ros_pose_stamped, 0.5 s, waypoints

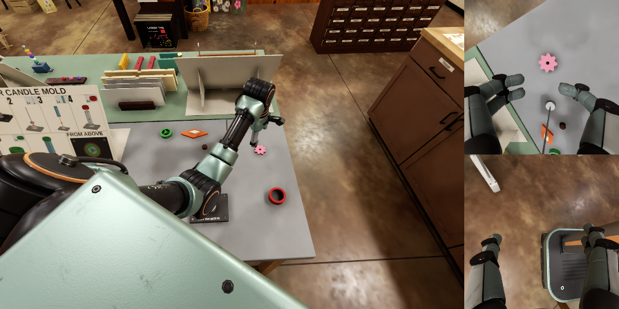R -109 -313 630, -60 16 -78, -2 98 22, 126, tips 0 -75 146, 12 74 147, -12 74 147. L 600 221 953, 22 0 -98, -96 -17 -22, 48, tips 0 33 130, 12 -32 131, -12 -32 131. Base. Head 32 55. Camera 113 37 1553, 49 30 -82, 53 -85 0
right_pose: {position: {x: -0.1093, y: -0.3132, z: 0.6302}, orientation: {x: 0.045, y: -0.943, z: -0.100, w: 0.314}}
right_gripper: {position: 0.1261}
right_thumb: {thumb_x: 0.0000, thumb_y: -0.0749, thumb_z: 0.1456}
right_index: {index_x: 0.0115, index_y: 0.0737, index_z: 0.1467}
right_middle: {middle_x: -0.0115, middle_y: 0.0737, middle_z: 0.1467}
left_pose: {position: {x: 0.5999, y: 0.2214, z: 0.9529}, orientation: {x: -0.760, y: 0.640, z: -0.086, w: 0.070}}
left_gripper: {position: 0.0480}
left_thumb: {thumb_x: 0.0000, thumb_y: 0.0331, thumb_z: 0.1296}
left_index: {index_x: 0.0115, index_y: -0.0322, index_z: 0.1309}
left_middle: {middle_x: -0.0115, middle_y: -0.0319, middle_z: 0.1307}
base: {forward: 0.0000, left: 0.0000, turn_left: 0.000}
head: {pan: 0.557, tilt: 0.960}

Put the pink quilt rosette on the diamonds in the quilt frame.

right_pose: {position: {x: -0.1093, y: -0.3130, z: 0.6303}, orientation: {x: 0.045, y: -0.943, z: -0.099, w: 0.314}}
right_index: {index_x: 0.0115, index_y: 0.0736, index_z: 0.1468}
right_middle: {middle_x: -0.0115, middle_y: 0.0736, middle_z: 0.1468}
left_pose: {position: {x: 0.6045, y: 0.2098, z: 0.8750}, orientation: {x: -0.761, y: 0.648, z: 0.000, w: 0.003}}
left_thumb: {thumb_x: 0.0000, thumb_y: 0.0326, thumb_z: 0.1296}
left_index: {index_x: 0.0115, index_y: -0.0327, index_z: 0.1307}
left_middle: {middle_x: -0.0115, middle_y: -0.0321, middle_z: 0.1307}
